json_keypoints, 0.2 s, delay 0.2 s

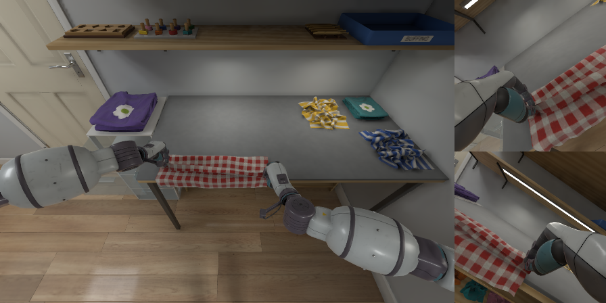R 591 -173 856, 58 5 -81, 81 6 58, 0, tips 21 49 154, 30 60 154, 11 62 155. L 657 289 846, 8 -1 -100, -99 6 -9, 0, tips 25 -57 151, 30 -75 153, 6 -64 154. Base. Head 0 49. Camera 161 0 1495, 66 0 -75, 0 -100 0
{"right": {"points": [521.5, -178.1, 953.8, 582.7, -173.2, 850.2, 599.0, -172.1, 861.8], "thumb": [21.2, 49.0, 154.1], "index": [29.8, 59.5, 153.9], "middle": [10.8, 61.8, 154.8]}, "left": {"points": [646.8, 290.9, 966.0, 647.0, 289.9, 845.6, 666.9, 288.6, 847.3], "thumb": [24.7, -57.1, 151.5], "index": [30.1, -75.0, 153.2], "middle": [6.2, -64.1, 154.1]}, "base": [0.0, 0.0, 0.000], "head": [-0.001, 0.851]}

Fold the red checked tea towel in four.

{"right": {"points": [510.4, -178.2, 939.2, 574.3, -173.2, 837.3, 590.2, -172.0, 849.3], "thumb": [26.8, 89.5, 134.5], "index": [28.1, 36.5, 142.1], "middle": [7.1, 48.1, 147.4]}, "left": {"points": [642.9, 290.9, 957.1, 641.8, 289.9, 836.7, 661.7, 288.6, 838.2], "thumb": [26.3, -87.8, 135.0], "index": [29.5, -56.6, 145.9], "middle": [6.6, -52.7, 148.1]}, "base": [0.0, -0.1, 0.000], "head": [-0.003, 0.851]}
